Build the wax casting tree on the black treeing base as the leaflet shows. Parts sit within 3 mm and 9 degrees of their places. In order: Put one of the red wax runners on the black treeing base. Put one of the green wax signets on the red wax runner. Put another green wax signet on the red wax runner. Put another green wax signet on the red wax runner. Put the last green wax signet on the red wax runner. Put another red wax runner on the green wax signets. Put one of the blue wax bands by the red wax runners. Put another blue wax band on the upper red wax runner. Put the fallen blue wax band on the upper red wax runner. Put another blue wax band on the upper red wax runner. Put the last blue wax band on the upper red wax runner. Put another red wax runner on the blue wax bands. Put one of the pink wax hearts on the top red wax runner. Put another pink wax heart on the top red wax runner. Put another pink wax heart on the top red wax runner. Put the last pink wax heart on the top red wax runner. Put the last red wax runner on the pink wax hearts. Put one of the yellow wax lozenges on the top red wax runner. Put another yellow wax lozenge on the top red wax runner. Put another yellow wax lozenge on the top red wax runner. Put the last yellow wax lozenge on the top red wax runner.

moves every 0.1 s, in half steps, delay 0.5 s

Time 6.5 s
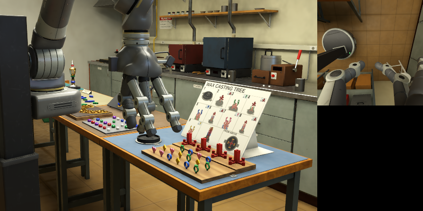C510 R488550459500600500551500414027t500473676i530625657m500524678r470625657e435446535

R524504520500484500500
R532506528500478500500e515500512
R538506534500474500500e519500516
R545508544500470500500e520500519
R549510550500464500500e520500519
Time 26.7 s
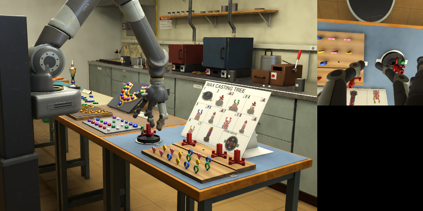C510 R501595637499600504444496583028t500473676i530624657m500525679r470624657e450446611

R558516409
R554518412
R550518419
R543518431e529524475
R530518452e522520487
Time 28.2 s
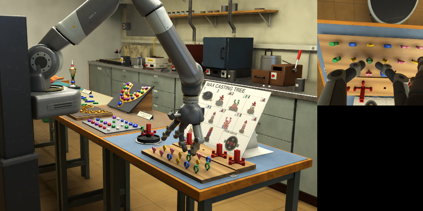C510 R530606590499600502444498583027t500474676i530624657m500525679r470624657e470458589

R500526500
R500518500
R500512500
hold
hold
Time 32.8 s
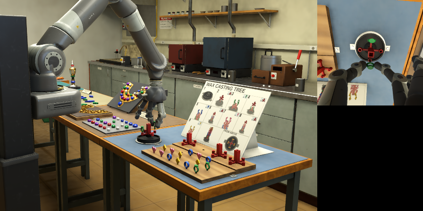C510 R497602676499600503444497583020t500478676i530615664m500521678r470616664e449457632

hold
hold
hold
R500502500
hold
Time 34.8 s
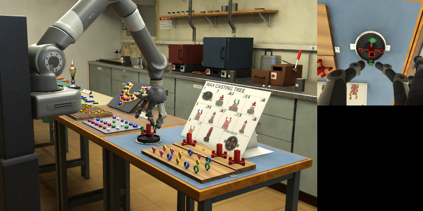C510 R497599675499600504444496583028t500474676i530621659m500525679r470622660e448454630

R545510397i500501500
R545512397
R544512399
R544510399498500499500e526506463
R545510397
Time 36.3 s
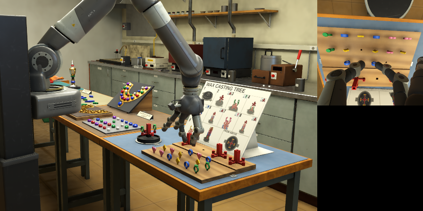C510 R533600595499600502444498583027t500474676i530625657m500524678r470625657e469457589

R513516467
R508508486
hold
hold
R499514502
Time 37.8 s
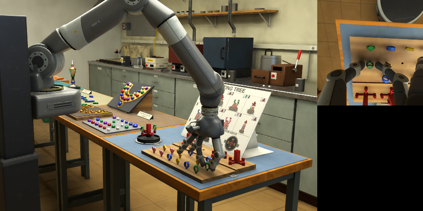C510 R545613568499600501444499583027t500474676i530625657m500524678r470625657e480470577

Rt500506500m500494500
hold
Rt500502499i500499501m500496498r500499501
R500498500i500497502r500496504
R500486500498502499500i500496503r500494505
R499470504498504499500i500496503r500493505
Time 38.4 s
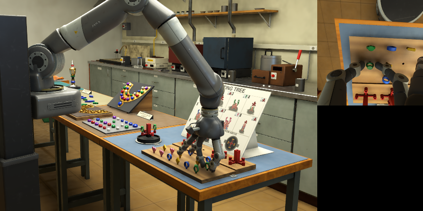C510 R545613568499600501444499583021t500476676i530625657m500521679r470625657e480470577

R489452522500512500500i500495504r500496503
R477444542500524500500i500495504m500498500r500497502
R465452566500532500500
R456468584500536500500
R454482587499538502500
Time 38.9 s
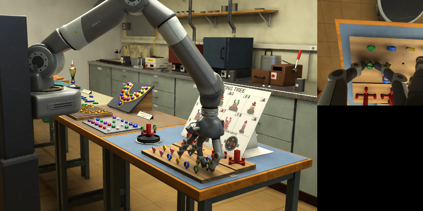C510 R545611568500600501445499584020t500476676i530621660m500519678r470620661e479468578

R455492586499538502500
R457496582500538500500e471484562
R457498580500536500500e471486562
R460498579499536502500e472488555
R458498578501538503500e470490553
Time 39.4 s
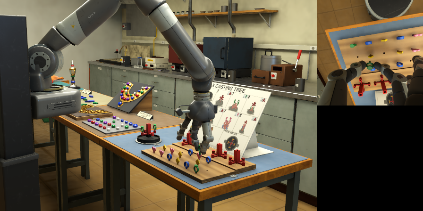C510 R537599584501600501469499595020t500477676i530616664m500520678r470616664e469456591

R459498576502538501500
R459498576500536500500
R461498577500536500500
R461498577500538500500
R461498577500538500500
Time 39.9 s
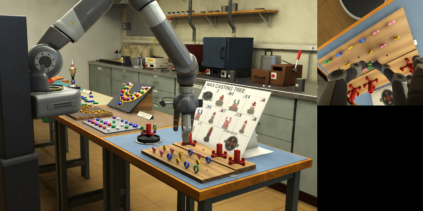C510 R525598606500600500505500600020t500477676i530616664m500520678r470616664e461453607

R458498578500536500500
R457498582500536500500
R456498584500538500500
R455500586500538500500
R454502587502536501500e450510555
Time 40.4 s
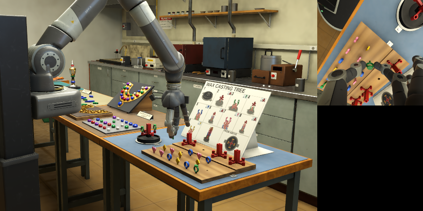C510 R513598630501600500544499590020t500477676i530616664m500520678r470616664e451451621

R455504586502534501500e453514554
R460508574501528498500e461514545
R474514550501518498500
R487518527500510500500
R496512509
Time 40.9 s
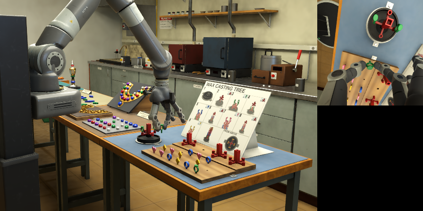C510 R502597650501600500570499571020t500477676i530616664m500520678r470616664e439453636

R499504502502502501500
hold
hold
R499504497
R499508497501498498500
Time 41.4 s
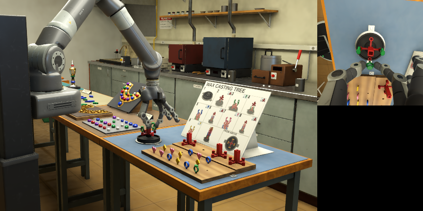C510 R494601665502600499583499556020t500477676i530616664m500520678r470616664e433456644

R499510497
R498510499
R500510500
R500510500
R500510500
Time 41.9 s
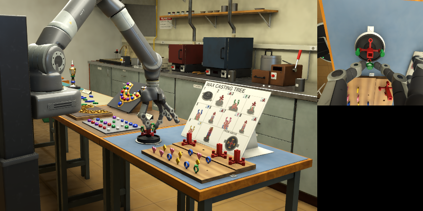C510 R494601665502600500583498556020t500477676i530616664m500520678r470616664e433456643

R500508500
hold
hold
hold
hold
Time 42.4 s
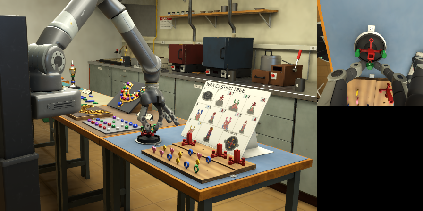C510 R494604665502600501583498556020t500477676i530616664m500520678r470616664e435458644

Rt500501500m500499500
R500498500t500501500m500499500
R500496500t500498500m500502500
R500496500t500497500m500503500
R500494500t500497500
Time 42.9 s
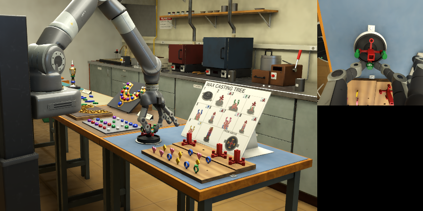C510 R494605665502600501583498556020t500477676i530616664m500520678r470616664e435458644

R501492498i500501499m500503500r500502499
R501482496i500505496r500505496
R504474489500496500500i500507495r500506495
R515474463500486500500i500506495r500506495
R526482435499474502500i500504497
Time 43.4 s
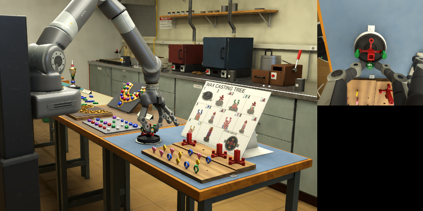C510 R494604665502600501583498556024t500475676i530616664m500522678r470616664e434457644

R533490416499468502500
R537496407500464500500r500501499
R534500408500464500500
R533504412499464502500
R533504416499464502500
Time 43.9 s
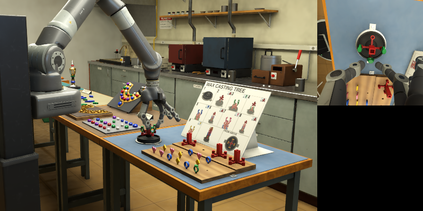C510 R496599659502600501578498562028t500473676i530623659m500524678r470623658e436453637

R533504418500462500500
R530504419500462500500
R530504419500464500500e532502452
R531504422500464500500
R531504422500464500500
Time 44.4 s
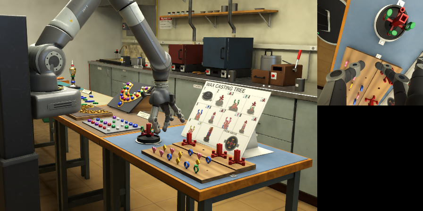C510 R507599633501600501549498587028t500473676i530624657m500525678r470624657e449450622

R531504422500464500500
R531504422500462500500
R532504420500462500500
R530504419500464500500
R531504417502464501500
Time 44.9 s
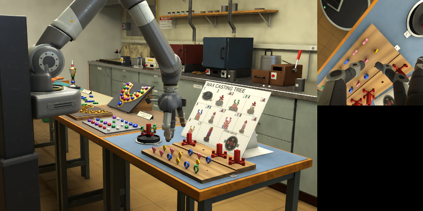C510 R515600610500600502515498599028t500473676i530624657m500525678r470624657e458450607

R532506414502464501500
R535506411501464498500
R535506411501464498500e521520446
R532510414500466500500
R530512426500472500500
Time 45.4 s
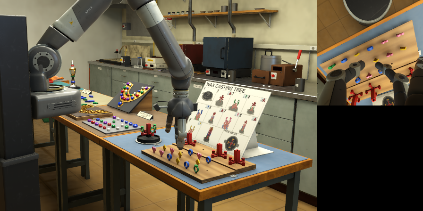C510 R523601588499600503479497598028t500473676i530624657m500525678r470624657e465453590

R521514446501480498500
R513514468501488498500
R505508487
hold
hold
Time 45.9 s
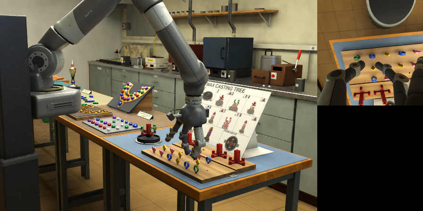C510 R532603567498600503451496587028t500473676i530624657m500525678r470624657e471459575

hold
R500512500
R502526501
R502530501
R500526500
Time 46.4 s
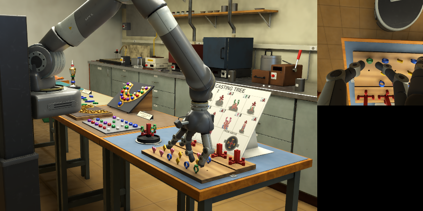C510 R534606560498600503445496583028t500473676i530624657m500525678r470624657e473461571

R498518499
R500510500
hold
R500502500
hold
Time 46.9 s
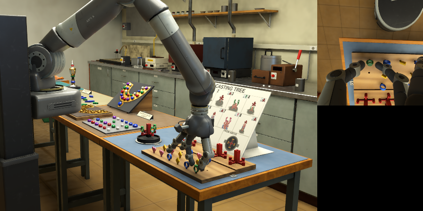C510 R535611561498600503445496583028t500473676i530624657m500525678r470624657e476465571

hold
hold
Rt500504500m500495500
Rt500505500m500494500
Rt500505500m500494500
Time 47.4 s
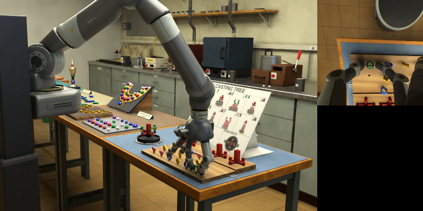C510 R534613560498600503445496583028t500473676i530624657m500524678r470624657e476466570

Rt500501500m500498499
R500498500t500501499i500498501m500496498r500497503
R500486500t500503499i500497503m500495498r500495504
R499470504i500497503r500494505
R490452520500510500500i500494504r500494505
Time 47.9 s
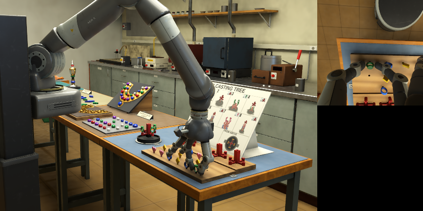C510 R535613560498600503445496583021t500476676i530624657m500521679r470624657e476466570

R482440540497520501500i500497502
R472446566497526501500
R463458588500528500500
R460472596500532500500
R458480600499534502500
